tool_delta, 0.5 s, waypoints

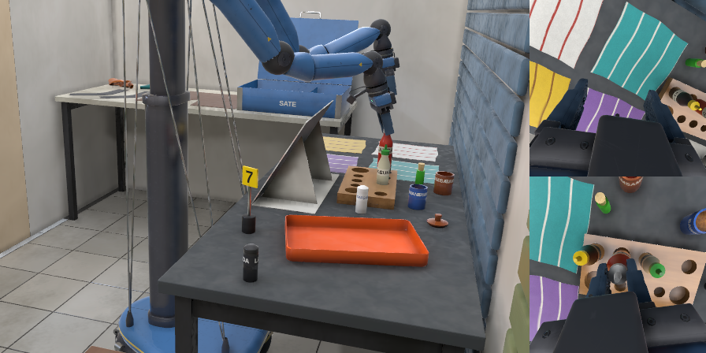R 412 371 1787, 34 94 3, 8 0 -100, 25. L 474 285 2080, 26 97 0, -2 0 -100, 79. Base. Camera 568, 1 29 96, 100 -4 0

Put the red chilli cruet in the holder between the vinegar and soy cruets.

R493501519500500500494 L500500500 B500500500
